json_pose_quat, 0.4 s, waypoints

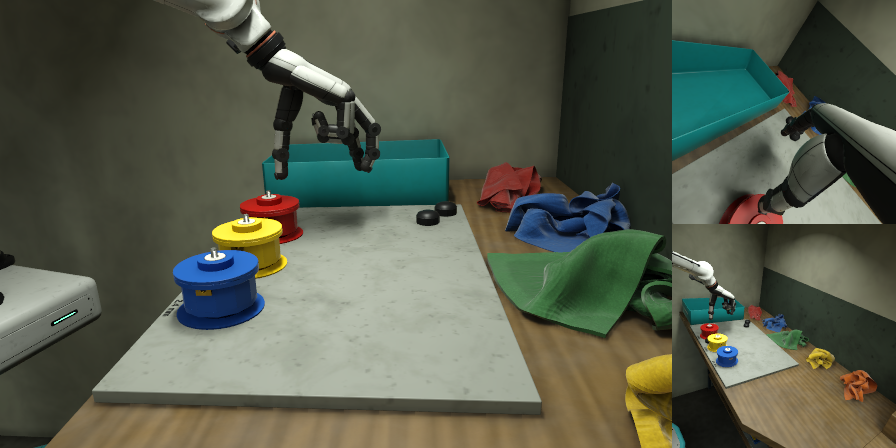R 515 399 922, 1 -1 -100, 79 61 0, 122, tips 22 -4 177, 34 137 180, 9 142 178, -14 57 94, -30 56 84. Base. Camera 898 -397 1095, -40 87 -30, 92 40 -5
{"arm": {"position": [0.515, 0.399, 0.922], "rotation": [0.005, 0.439, 0.899, -0.003], "gripper": 0.122, "thumb": [0.022, -0.004, 0.177], "index": [0.034, 0.137, 0.180], "middle": [0.009, 0.142, 0.178], "ring": [-0.014, 0.057, 0.094], "little": [-0.030, 0.056, 0.084]}, "base": [0.000, 0.000, 0.000]}

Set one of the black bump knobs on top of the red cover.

{"arm": {"position": [0.552, 0.411, 0.927], "rotation": [0.001, 0.443, 0.896, 0.000], "gripper": 0.094, "thumb": [0.021, 0.012, 0.177], "index": [0.033, 0.126, 0.179], "middle": [0.009, 0.122, 0.178], "ring": [-0.014, 0.056, 0.092]}}
